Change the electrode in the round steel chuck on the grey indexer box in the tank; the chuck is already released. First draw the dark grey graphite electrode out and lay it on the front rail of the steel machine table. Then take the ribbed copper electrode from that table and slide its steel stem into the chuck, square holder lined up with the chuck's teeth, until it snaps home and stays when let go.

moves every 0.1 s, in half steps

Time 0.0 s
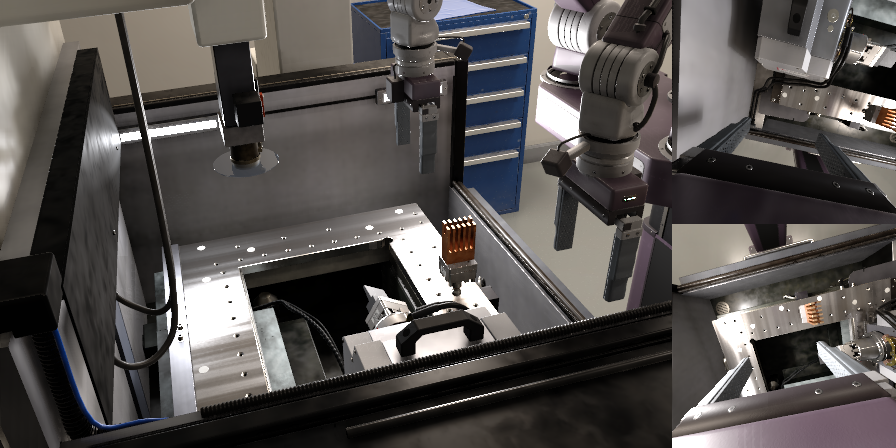C531 R526631520500600500527500404110e575543557 L577635437500600500473500596110e616532473

R501498503500500500470 L501498503500500500470
R500504496497506497500 L492498509497508501500
R497510486491516492500 L479500519496518505500
R492518477483524488500 L466500529492528508500
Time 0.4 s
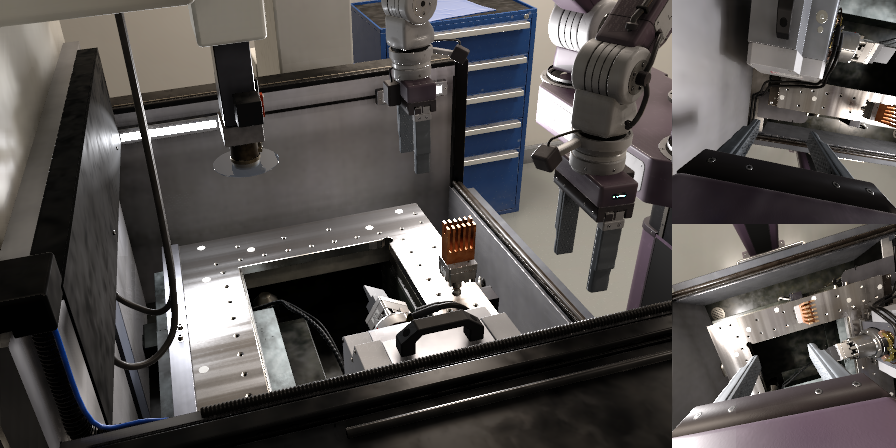C531 R526633518504600496520495402080e573544556 L574635439498600498481501598080e615531474

R490522472480528487500 L459500535490534509500
R490522467480530485500 L456502536490536509500
R490520467480530485500 L457502534492536509500
R491520466480530485500 L457504534492536509500
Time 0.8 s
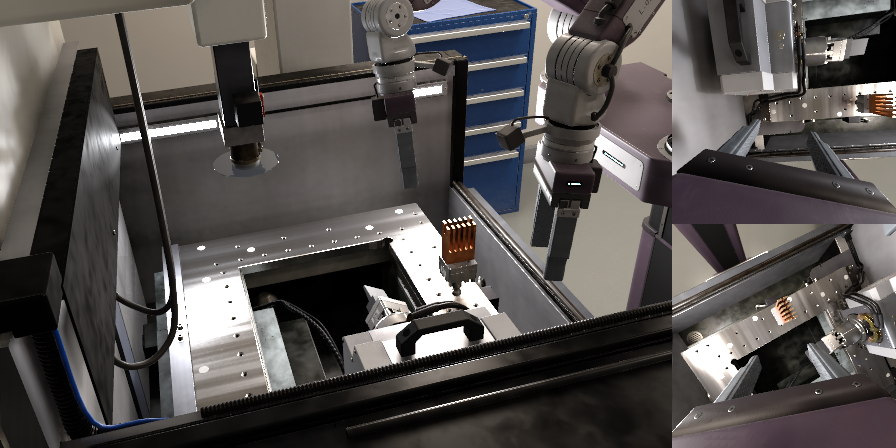C531 R523638511512597481497481402080e567550556 L564636446491599492507508599080e614531479

R491522466479530484500 L455504533492538509500
R491520466479530484500 L455506533492538509500
R487520468479532484500 L455508533492536509500
R488520467480532485500 L455510533492536509500
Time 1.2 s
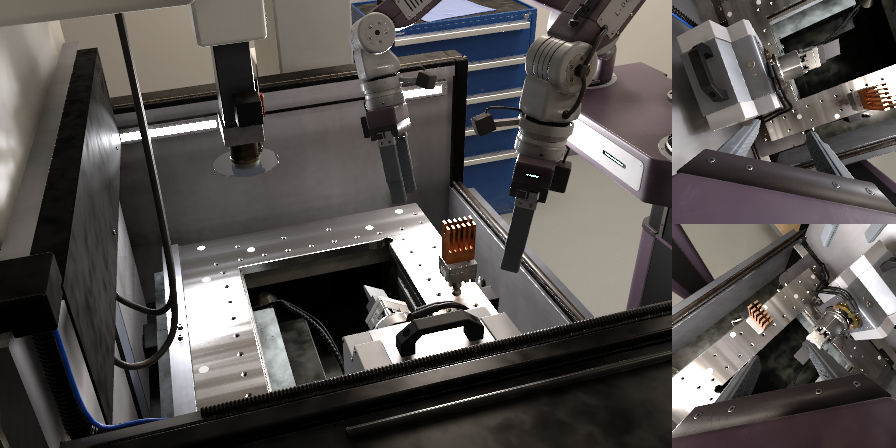C531 R521642503517591463472469409080e562556557 L554638452483598489533516593080e611531481

R488520467480530485500 L456512531492536509500
R488520467480530487500 L457514529490536509500
R488520467478532486500 L457516529490536509500
R488520467479532484500 L455520528490536509500
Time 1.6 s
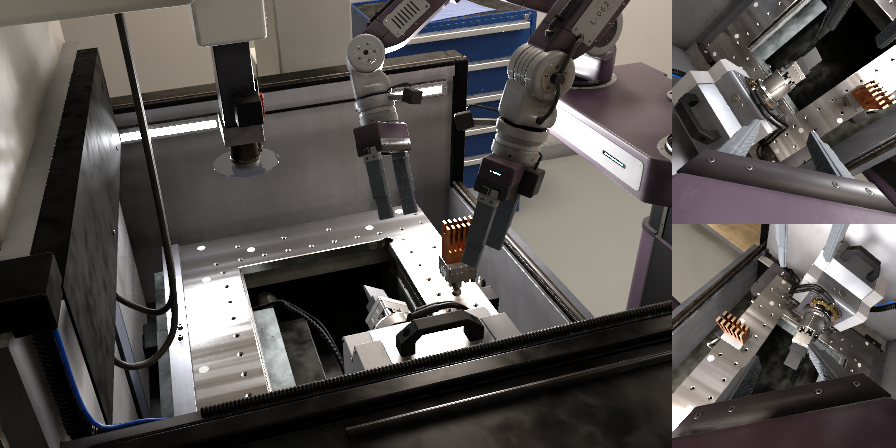C531 R518647496517583447449461423080e558561558 L545641458474596488555525580080e607533483

R486518468480530485500 L453524528490536509500
R484520467480530485500 L454528526489536510500
R485522465480532485500 L455532524489536510500
R486524466480532487500 L453536523489536510500
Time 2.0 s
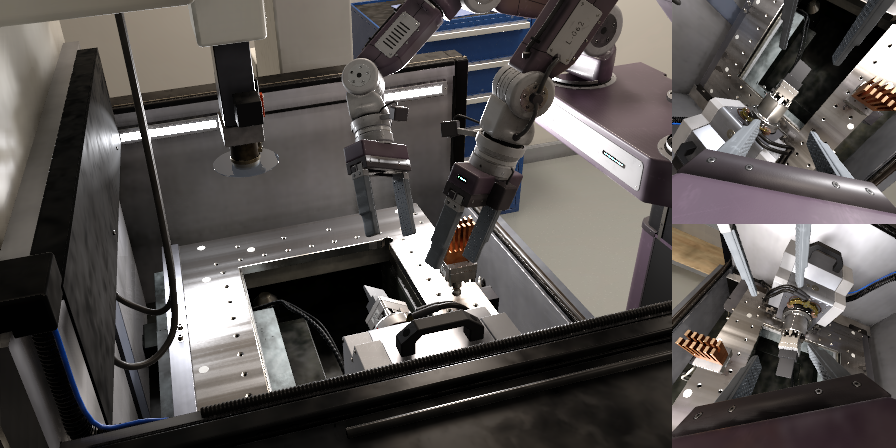C531 R514652488512573433429459443080e555567558 L534648463465593488572535560080e600536484

R486526466480530487500 L452540521487536510500
R485532463478530486500 L453544519487534510500
R484540461477532488500 L452546521485534509500
R486558461478528495500 L449554517487532510500
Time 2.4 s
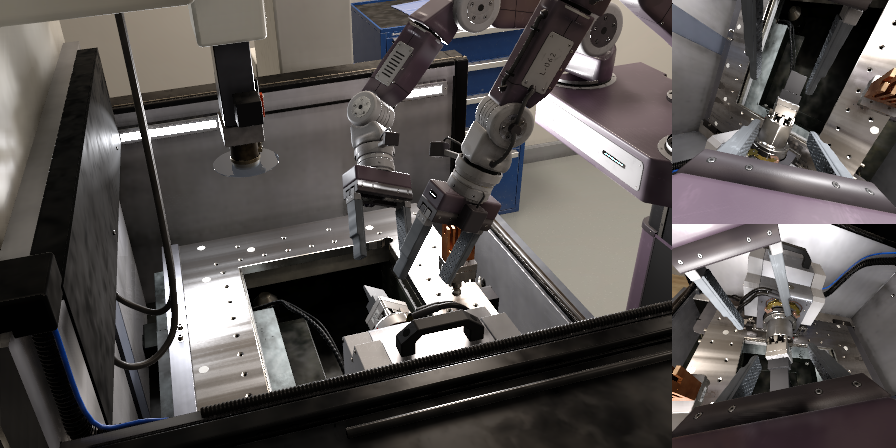C531 R511658481504562422416460463080e552574556 L525657467458590489581543539080e591544483

R490578463481520503500 L450564515487530510500
R495584467487512510500 L457568510490520509500
R500578476493506512500 L469564502496510505500
R503558484497502512500 L482548497
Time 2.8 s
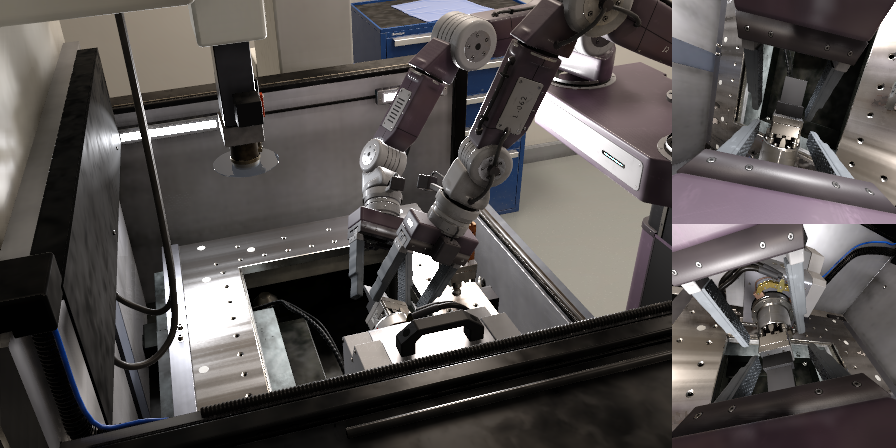C531 R509676474493554416415453476080e551590552 L515672469452587490584549523080e581556483

R506538487 L489532495
R506518492 L494516498
hold
L502498501
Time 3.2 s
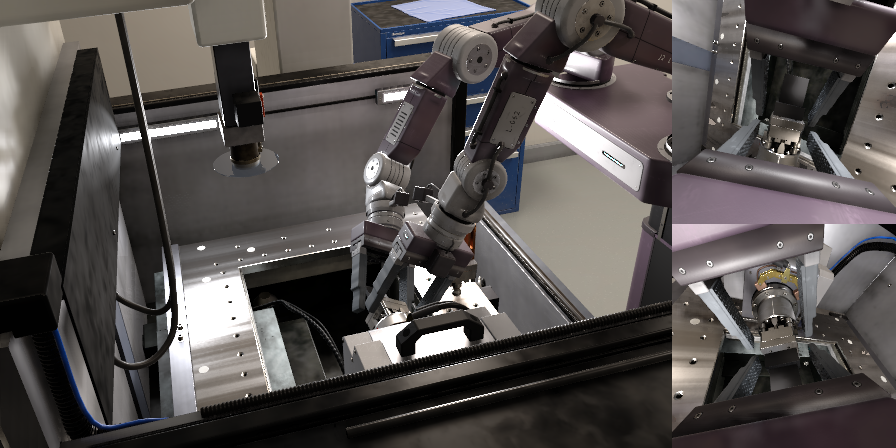C531 R509680472492554416416451476080e552595551 L514675468452587490584549523080e578561482

hold
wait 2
R504498502
R504496502 L503496503
R504496502
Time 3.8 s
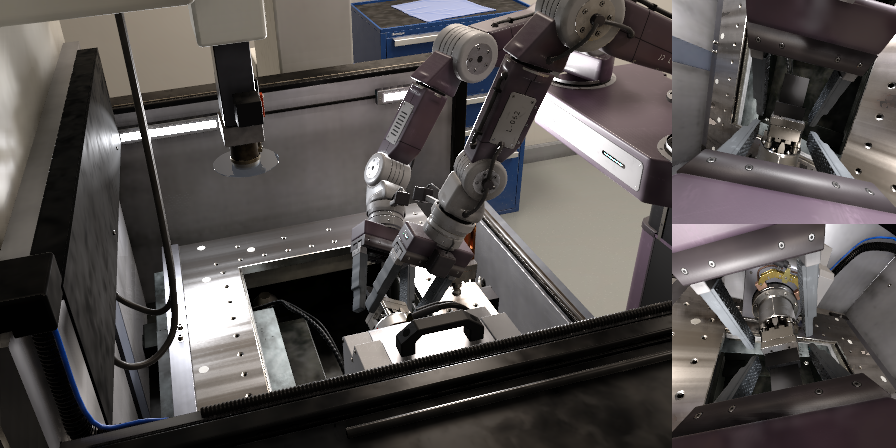C531 R510680472492554416416451476080e552595550 L514675468452587490584549524080e578561482

hold
hold
R502498501498500499488 L502500501500500500488
R503500497 L500502500
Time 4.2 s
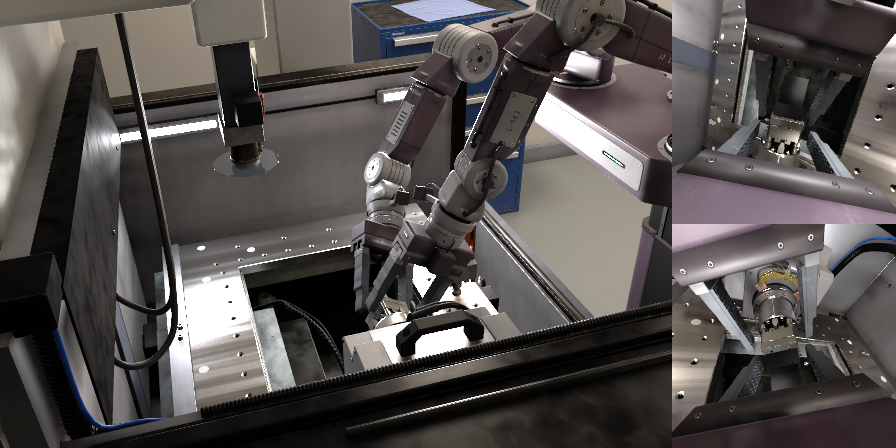C531 R510680472492553416416451477068e552595550 L514675468452587490584549524070e578560482

R506500496 L500506500
R505500498 L500504500
hold
hold
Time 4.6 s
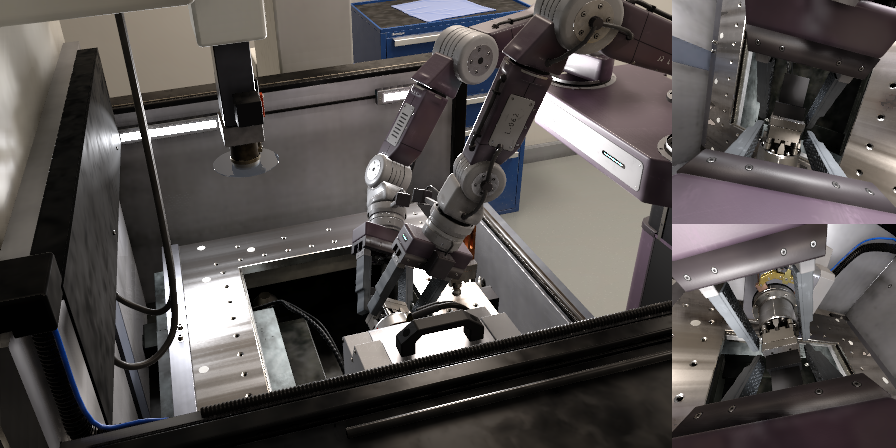C531 R510680472492553416416451477068e552596550 L514676468452587490584549524068e578561482

R504498502500500500460 L504498502498498499460
R504498502500500500460 L504498502498498499460
R502498501500500500460 L503498503500500500490
L503498503500500500490
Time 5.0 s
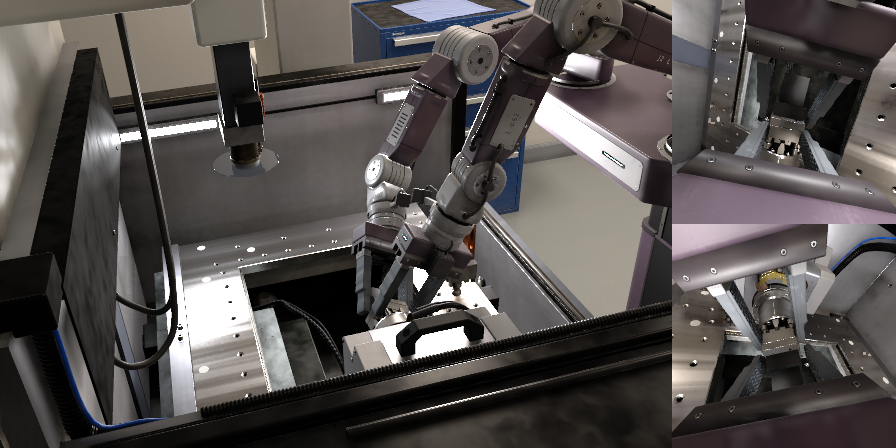C531 R510680471493554416416451476068e552596550 L514676468452587490584549524053e578561482

L503498503500500500490
hold
hold
R503498503500500500490
R503498503500500500490
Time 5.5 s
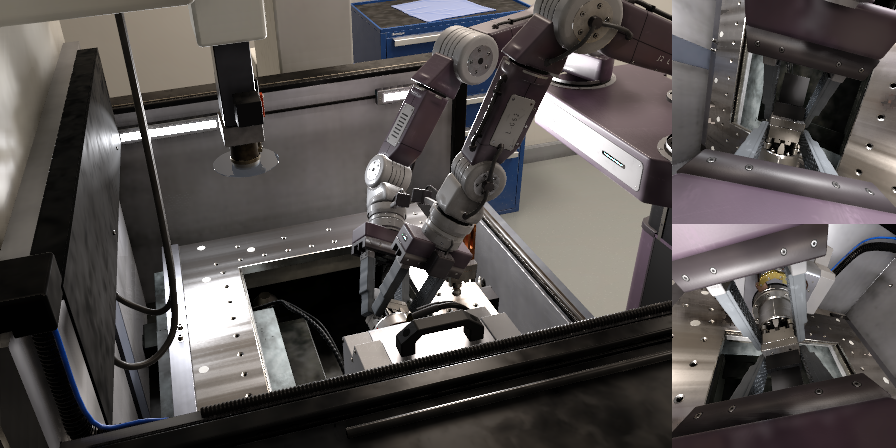C531 R510680471493554416416451476053e552596550 L514676468452587490584549524053e578561482

R500498511500500500490 L500498511
R498498521 L498498521
R495498531 L495498531
R493498536 L492498538500500500522
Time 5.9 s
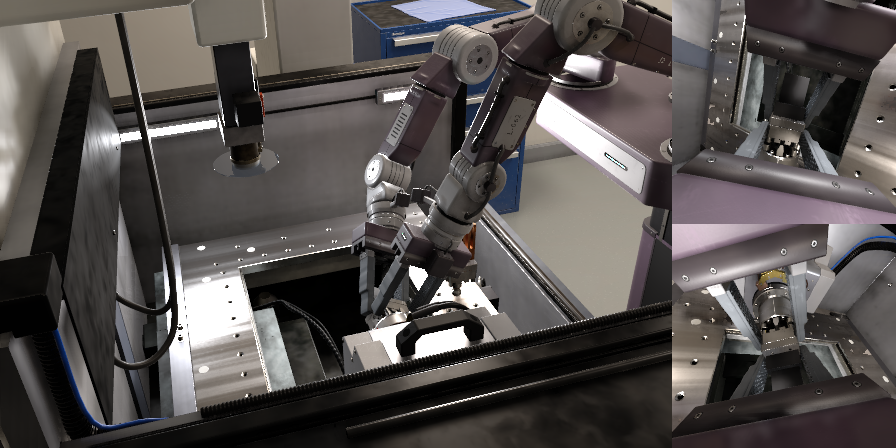C531 R510681473492554416416451477053e551595551 L513676469452587490584549524053e577561484

R494496534 L494496534
hold
L502496501
R503494497 L504494495
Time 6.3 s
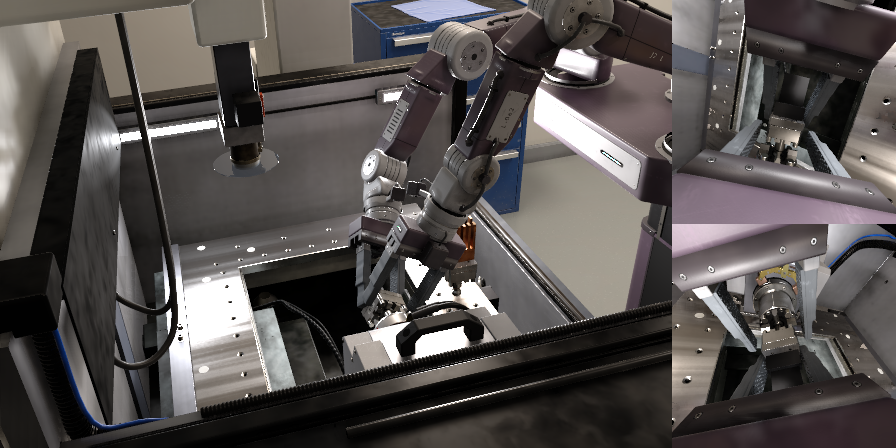C531 R509681477493554416416452476053e550595553 L512676473452587489584549524075e577561486

R498494519499500502500 L510476498
R491496542 L515456505
R488496554 L518448510
R490494548 L518454510
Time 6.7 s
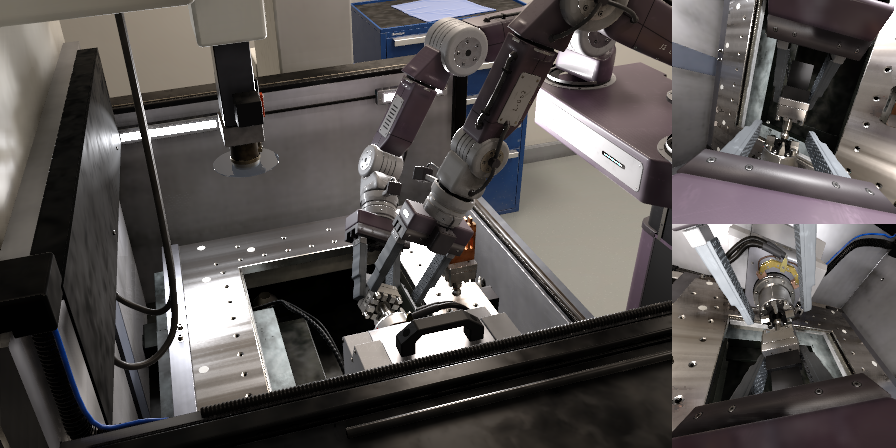C531 R506681484492554416416451476053e549594557 L515668473452587489584549524075e581555486

R496494529 L513474506
R500494509
L503500497
hold
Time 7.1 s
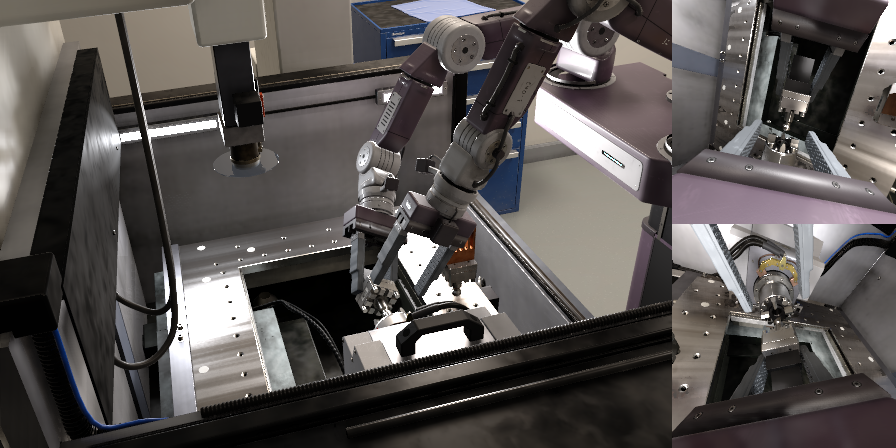C531 R506681486492554416416451476053e548593559 L516666474452587490584549524075e583553487

hold
hold
R503494503
R503492503
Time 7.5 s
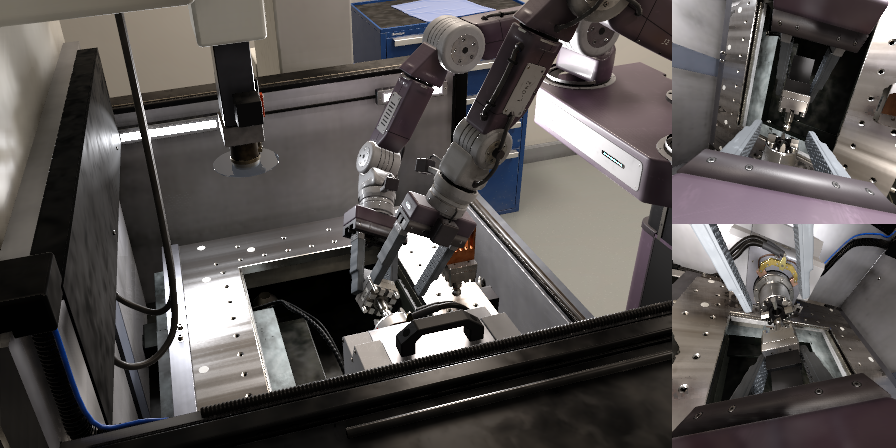C531 R506681487492554416416451476053e548593559 L516666474452587489584549524075e583552487

R503492503 L506498502
R503492503
hold
hold
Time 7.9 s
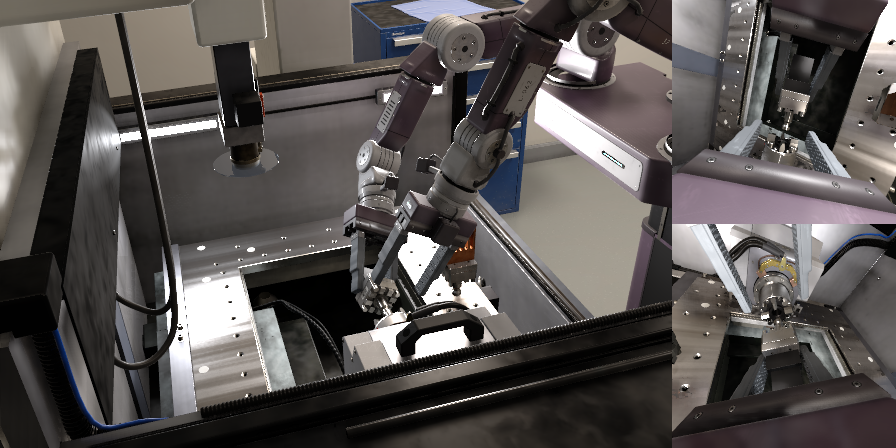C531 R506680487492554416416451476053e548593559 L516666474452587489584549524075e583552487

R501492529498506495500 L518490503506500492515
R500488556498512488500 L534484506512500481500
R503484584498518484500 L545480511519500476500
R512482599500522480500 L551480513524502475500
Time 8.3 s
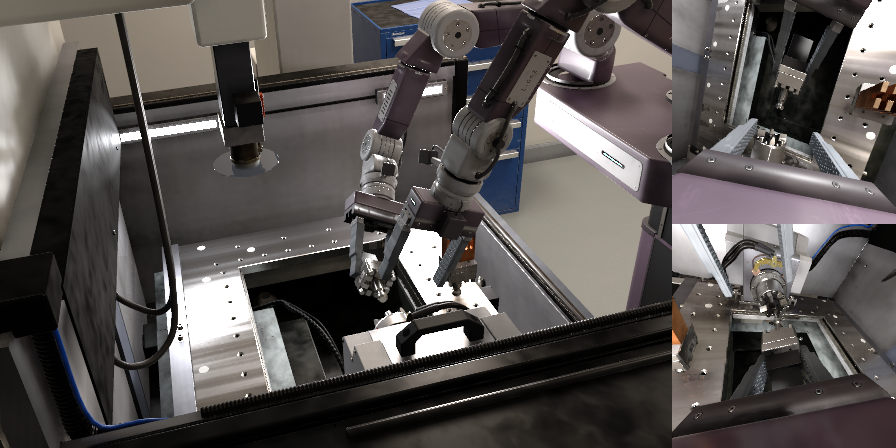C531 R506679500488554417410458486053e546588564 L523663475464593499590535528090e585549485

R525486602499526478500 L551478518527504479500
R537494596498528475500 L550480520528504480500
R550500587499528473500 L549482519531504483500
R558504577499528473500 L547484518532504486500
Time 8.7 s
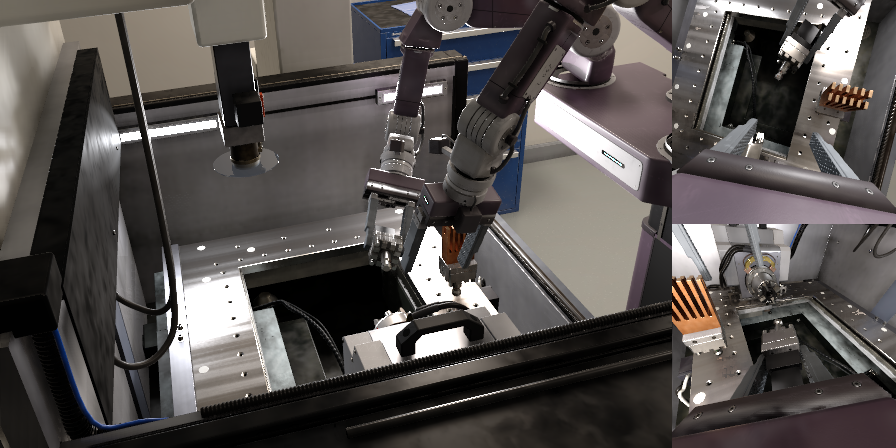C531 R514678519481557420403475505053e545579575 L532659479477595519594516531090e589547480

R568508571499528473500 L546484520535506489500
R574510567499528473500 L545486522536506492500
R576510566498526475500 L542486523535506495500
R573514562500524476500 L540488524536504498500
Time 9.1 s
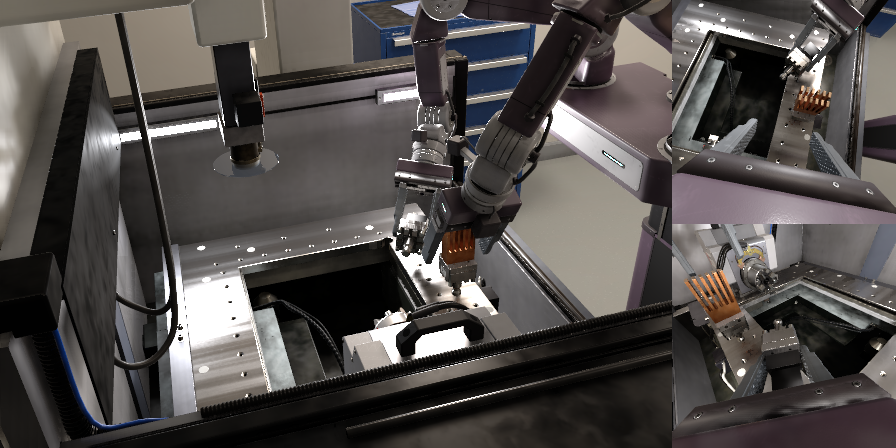C531 R528680533475560424404492526053e545576584 L541656483483589543596504529090e591548473

R556524546499520482500 L539490526537504501500
R536534528498512488500 L536492522535504504500
R519534512499504493500 L530494517528504506500
R507526503499500497527 L520494513522502505500
